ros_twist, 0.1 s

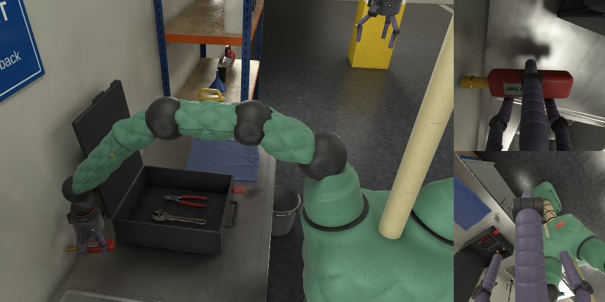R 495 5 597, 0 0 -100, 0 -100 0, 102. L -23 811 75, 0 0 -100, 71 -70 0, 51. Camera -661 302 927, 82 13 -56, 16 -99 0

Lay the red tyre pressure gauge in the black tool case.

right_twist: {linear: {x: 0.001, y: -0.003, z: 0.000}, angular: {x: 0.00, y: 0.00, z: 0.00}}
right_gripper: {position: 0.102}
left_twist: {linear: {x: 0.121, y: -0.118, z: 0.117}, angular: {x: -0.01, y: -0.02, z: 0.64}}
left_gripper: {position: 0.041}
